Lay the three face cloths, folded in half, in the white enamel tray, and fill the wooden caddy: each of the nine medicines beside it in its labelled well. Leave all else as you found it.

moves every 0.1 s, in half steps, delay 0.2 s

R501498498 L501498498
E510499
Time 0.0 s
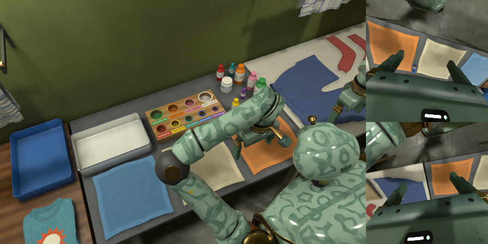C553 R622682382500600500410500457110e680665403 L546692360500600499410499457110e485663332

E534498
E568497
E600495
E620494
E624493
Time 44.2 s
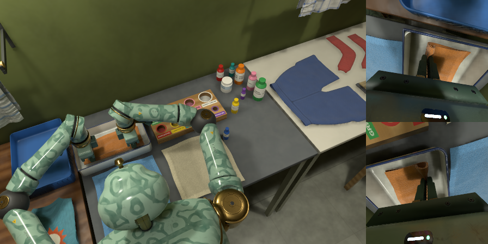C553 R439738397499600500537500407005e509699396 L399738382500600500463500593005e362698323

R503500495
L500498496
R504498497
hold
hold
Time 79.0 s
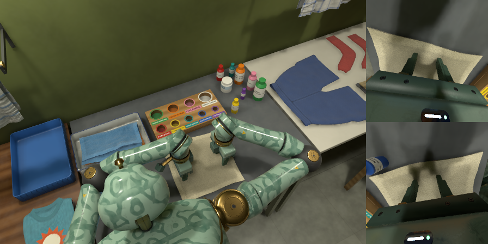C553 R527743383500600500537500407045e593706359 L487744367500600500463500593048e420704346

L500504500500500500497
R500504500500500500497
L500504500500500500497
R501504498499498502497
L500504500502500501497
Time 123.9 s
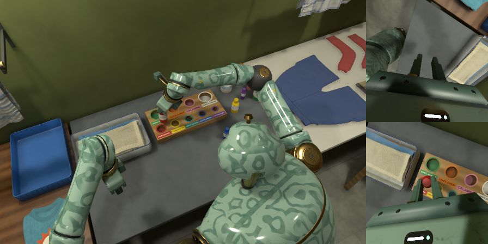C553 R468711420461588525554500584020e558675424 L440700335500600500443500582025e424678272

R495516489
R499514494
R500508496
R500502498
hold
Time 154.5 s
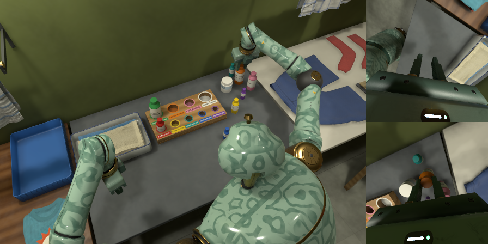C553 R558721489495598520597500524026e611690433 L440700335500600500443500582025e424678272

R502476498
R500468498
R500462498
R500460496
R498458496
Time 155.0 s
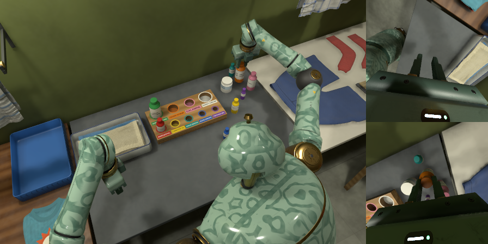C553 R558716489495598520597500524026e610687433 L440700335500600500443500582025e424678272

R491454493
R485454488
R479464486502498500500
R475474485
R472484483500496500500
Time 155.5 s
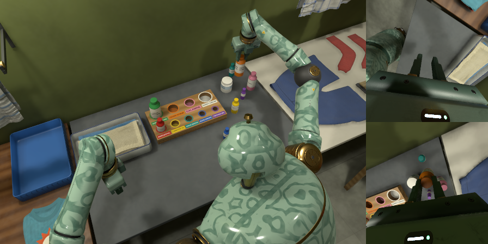C553 R555705488495598520597500524026e605681432 L440700335500600500443500582025e424678272

R470490481500494500500
R466492478500494500500
R462494476500492502500
R461496474500492502500
R461496474500492500500
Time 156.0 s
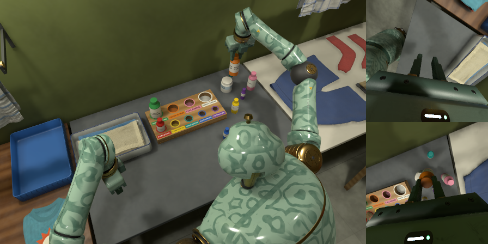C553 R547701483494598520596500529026e601679432 L440700335500600500443500582025e424678272

R462496476500490500500
R462498476500490500500
R464500476500490500500
R464500476500488500500
R464500476500488502500
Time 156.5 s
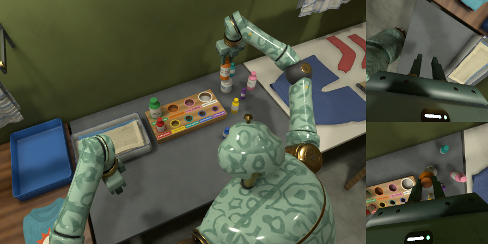C553 R536701476492598519593500537026e596678432 L440700335500600500443500582025e424678272

R464502476500488502500
R464502476500488500500
R464502476500488500500
R464502476500488500500
R466502476500488500500e477508504
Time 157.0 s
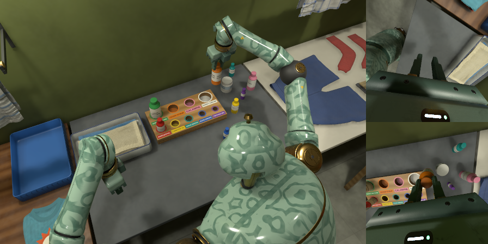C553 R526702470490598518588500548026e591678432 L440700335500600500443500582025e424678272

R466502476500488500500
R464504476500488500500
R464502476500488500500
R464500478500488502500
R464500478500488502500
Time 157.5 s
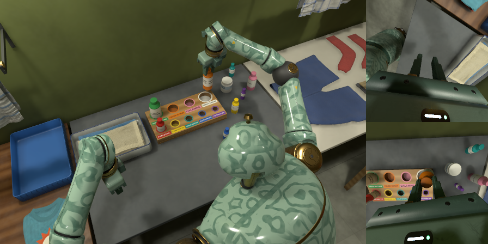C553 R516704463488598517582500558026e584679433 L440700335500600500443500582025e424678272

R464502476500488500500
R464502476500488500500
R464500478500488500500
R464500476500490500500
R464500476500490500500
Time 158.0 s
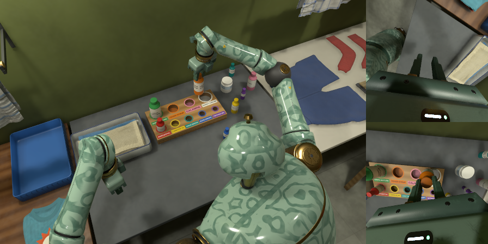C553 R506705458486598515575500567026e576679432 L440700335500600500443500582025e424678272

R464500478500490500500
R464500478500492502500
R464502478502492502500
R464502478502492500500
R464502476500494500500
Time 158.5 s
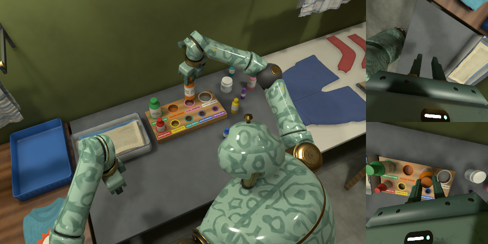C553 R495705452485598514568500573026e568679430 L440700335500600500443500582025e424678272

R464502476500494500500
R464504478500494500500
R464504478
R466506480500498502500
R472508483
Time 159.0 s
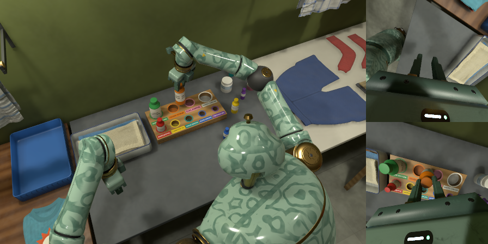C553 R485707446484598513564500577026e559679426 L440700335500600500443500582025e424678272

R481512488
R489512491
R494508495
R498504498
R500502498
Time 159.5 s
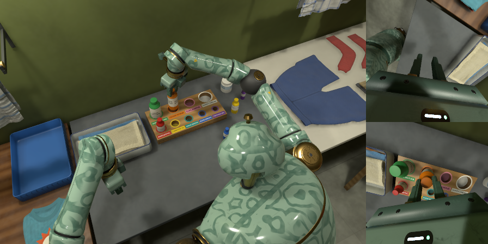C553 R479710442484598513564501577026e555681425 L440700335500600500443500582025e424678272

hold
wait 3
R500498498
R500500498
hold
R502502500
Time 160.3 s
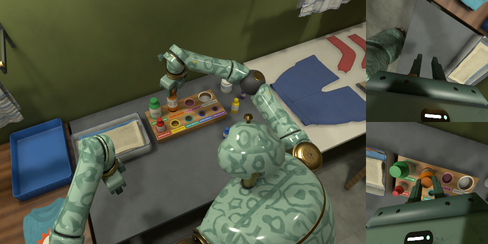C553 R479711442484598513564501577026e555682425 L440700335500600500443500582025e424678272

R502502500
R500504498
R500506498
R502506498
R502506500
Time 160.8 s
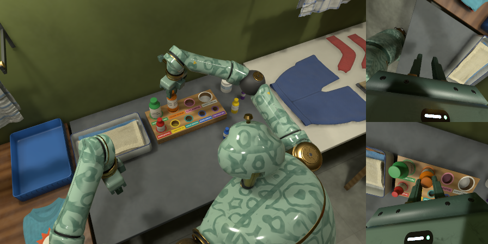C553 R478713442484598513564501577026e555683426 L440700335500600500443500582025e424678272

hold
hold
hold
R502500498
R502502498
R500506498
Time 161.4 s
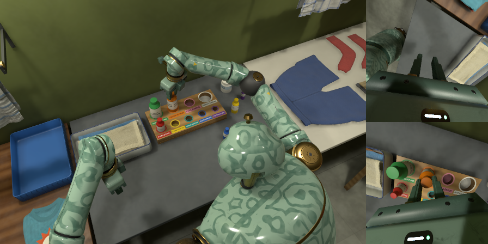C553 R479714442484598513564501577026e556683426 L440700335500600500443500582025e424678272

R500510498
R502510498
R502510500
R500506498
R500504498
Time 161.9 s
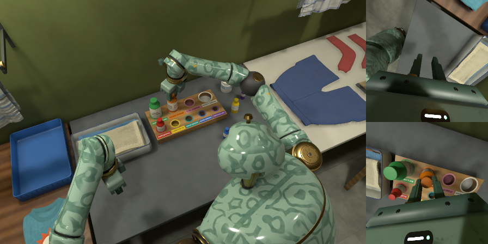C553 R479717442484598513564501577026e556685427 L440700335500600500443500582025e424678272

hold
hold
hold
R500500498502500498520
hold
hold
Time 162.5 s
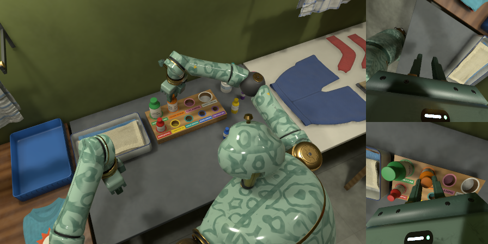C553 R479718442484598513564501577027e556686427 L440700335500600500443500582025e424678272

R502498500
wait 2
R502494500
R502490500
R500480498
R500470498
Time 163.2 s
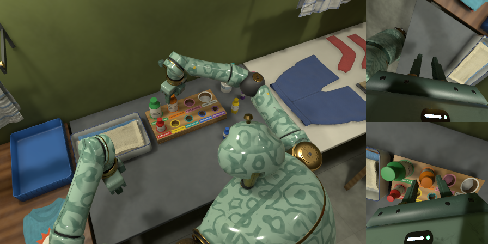C553 R479717442484598514564500577046e556685427 L440700335500600500443500582025e424678272

R502466498
R506470501
R517478506
R539486514
R558492522
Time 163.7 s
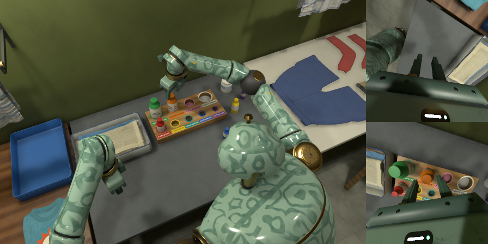C553 R479710443484598514564500577046e556680426 L440700334500600500443500582025e424678272

R568496525498502500500e562510527
R566498525498506500500
R560498522500508500500
R558496522500510500500
R558498522500512500500
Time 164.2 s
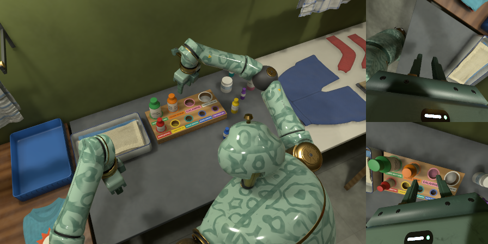C553 R495709449484598514566500575046e572682432 L440700335500600500443500582025e424678272

R558500520500514498500
R558498520500516498500
R558498520500516500500
R558498522500518500500
R556498522498520500500
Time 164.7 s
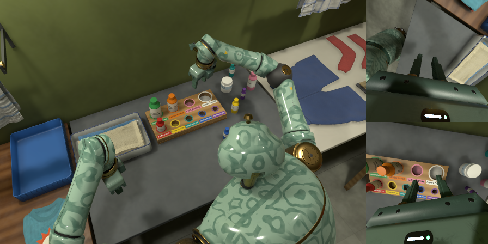C553 R511709455486598516575500566046e586683434 L440700335500600500443500582025e424678272

R556498520498520500500
R558498520500520500500
R558498520500520498500
R558498520500520498500
R558500520500522500500
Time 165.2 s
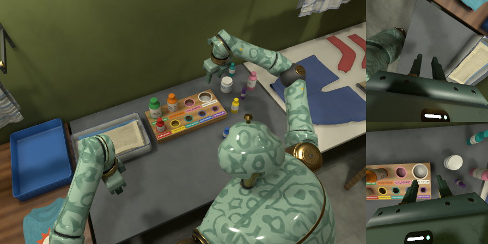C553 R527709461489598518586501551046e598684434 L440700335500600500443500582025e424678272

R558500520500520500500
R558500520500518500500
R558502520500518500500
R558504520500518498500
R558504520500516498500
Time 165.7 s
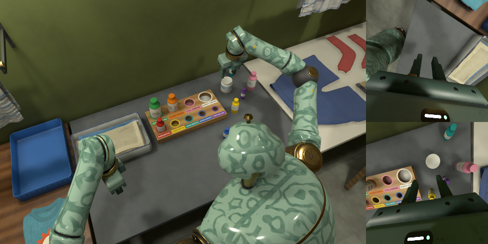C553 R542709467492598519594501534046e609685432 L440700335500600500443500582025e424678272

R556504520502514500500
R558508520500512500500
R556508520500510498500
R554508520500508498500
R548510517500506500500
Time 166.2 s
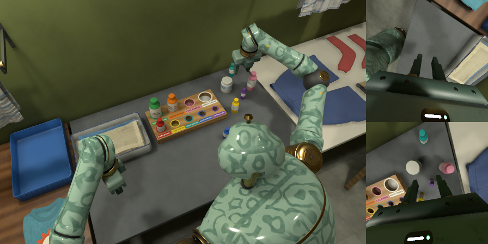C553 R558711473495598520598500521046e618688430 L440700335500600500443500582025e424678272

R541512514500504500500
R533512512
R525510509
R515506506
R508502501
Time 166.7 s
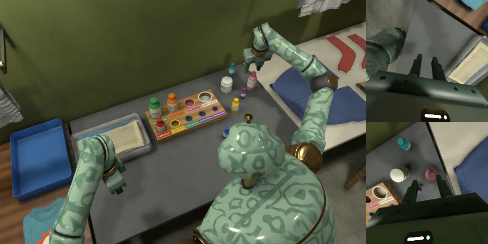C553 R569715478496598520599500517046e624691428 L440700335500600500443500582025e424678272

hold
hold
hold
R502500500
R502504500
R502508498
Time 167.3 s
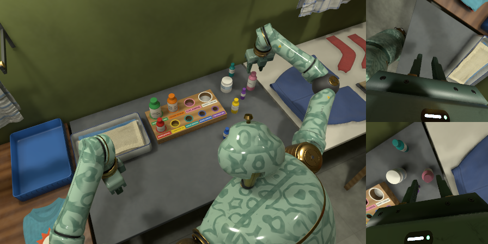C553 R571715478497598520599500517046e625691428 L440700335500600500443500582025e424678272

R502510498
R500514498
R500516498
R502516500
R502516500
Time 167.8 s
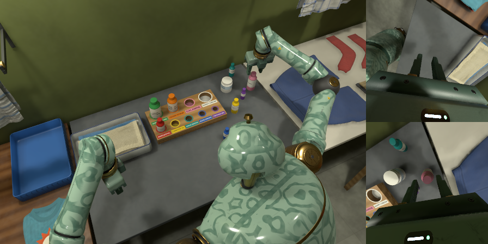C553 R571719478497598521599500517046e626693427 L440700335500600500443500582025e424678272

R500516498
R500514498
R500508498
R500504498
hold
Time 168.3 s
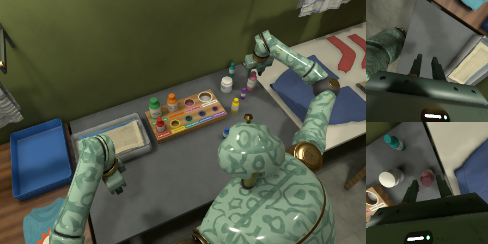C553 R571723478497598520599500517046e627695427 L440700335500600500443500582025e424678272

R502500500
hold
hold
R500498498500500500495
hold
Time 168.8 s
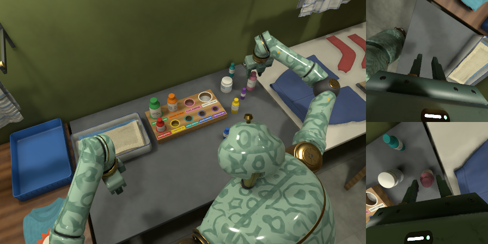C553 R571724478497598520599500517046e627695427 L440700335500600500443500582025e424678272

hold
R500498500500500500495
hold
R502498498500500500495
hold
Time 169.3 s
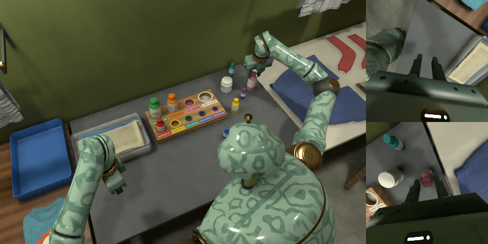C553 R571723478497598520599500517036e627695427 L440700335500600500443500582025e424678272

R500498498500500500495
hold
R500500500500500500495
hold
R502500500500500500495
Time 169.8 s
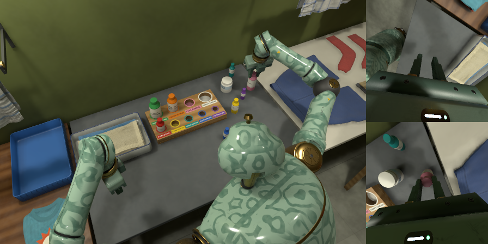C553 R571723478497598520599500517023e627695427 L440700335500600500443500582025e424678272

hold
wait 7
R500496498
R500492498
R500484498
R502476498
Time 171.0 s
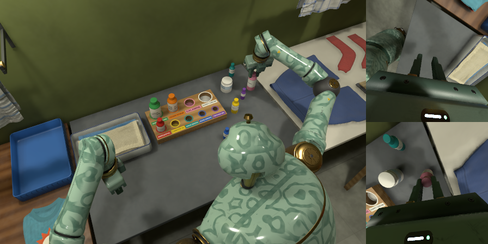C553 R571723478497598520599500517023e627695427 L440700335500600500443500582025e424678272

R500468498
R498462498
R498458498
R496456498
R490454495
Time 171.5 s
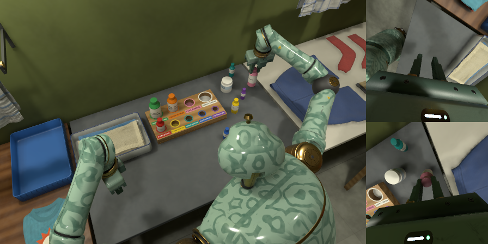C553 R571714478497598520599500517023e625691428 L440700335500600500443500582025e424678272

R483454494502498500500
R477464494502496500500
R473476491500494500500
R471486489500494500500
R467490484500494500500
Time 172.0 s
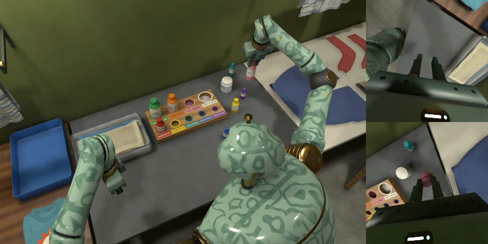C553 R566705476496598520598500520023e619685428 L440700335500600500443500582025e424678272

R462492482500492500500
R458494481500490502500
R456496481500490502500
R458496481500490500500
R458496481500488500500
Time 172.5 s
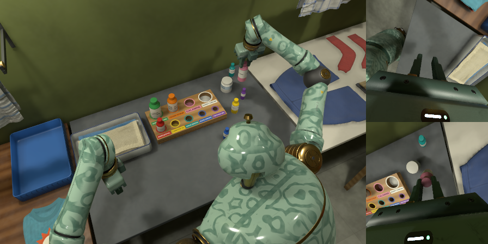C553 R555703472494598520596500527023e614683430 L440700335500600500443500582025e424678272

R459498484500488500500
R459500484500488500500
R459502484500488502500
R459502486500488502500
R461502486500488500500
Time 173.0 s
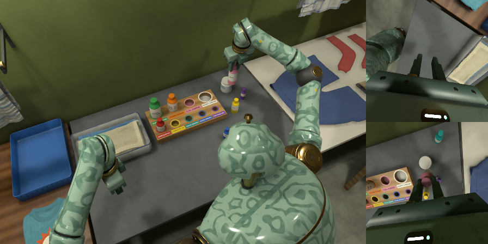C553 R543703468492598519592500538023e607682432 L440700335500600500443500582025e424678272

R459504486500486500500
R459504486500486500500
R461504484500488500500
R459502484502488502500
R459502484502486502500
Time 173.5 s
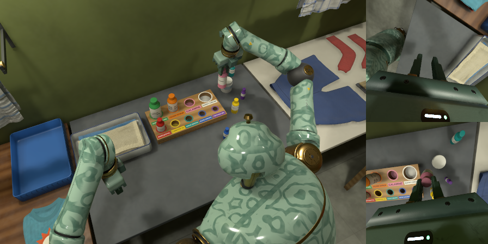C553 R532705464490598518587500549023e599682433 L440700335500600500443500582025e424678272

R462504482500486500500
R462502482500488500500
R462502482500490500500
R460504482500490500500
R462504482500490500500
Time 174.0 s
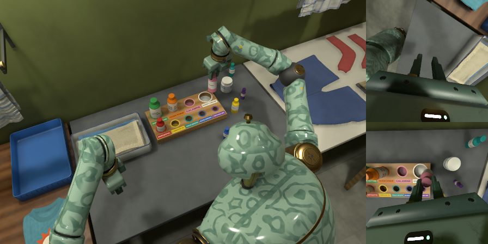C553 R521706459488598517581500559023e591682434 L440700335500600500443500582025e424678272

R462502482500490502500
R462502482500490502500
R462504482500492500500
R462504482500494500500
R460506482502494500500
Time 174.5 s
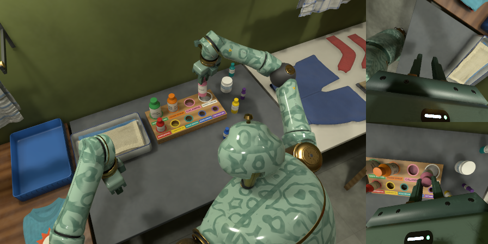C553 R510708455486598515575500566023e582682434 L440700335500600500443500582025e424678272

R461506484
R465508484500496500500
R469510487
R477512490
R487512493
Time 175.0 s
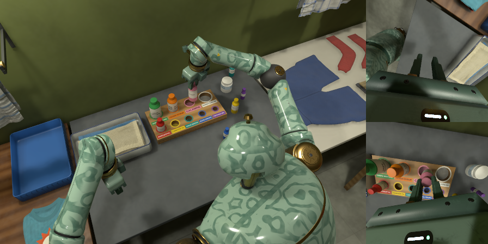C553 R499710451486598515572500569023e574682432 L440700335500600500443500582025e424678272

R495510493
R498506496
hold
hold
hold
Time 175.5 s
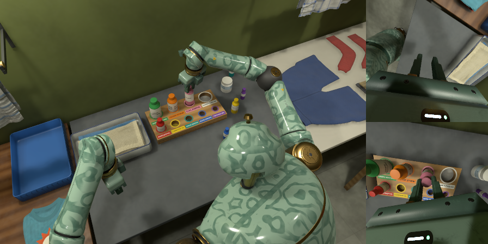C553 R497713450486598515572500569023e572684433 L440700335500600500443500582025e424678272

hold
R500498500
R500500502
R500500502
R500500502
R500502500
R500504498
R502504498
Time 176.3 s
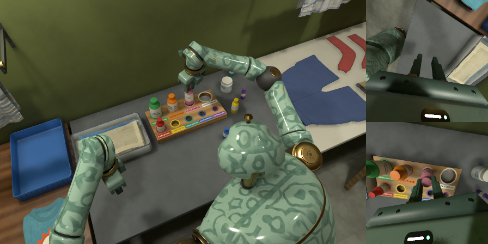C553 R497713450486598515572500569023e572684433 L440700335500600500443500582025e424678272

R502506498
R502506498
R500506500
R500504500
hold
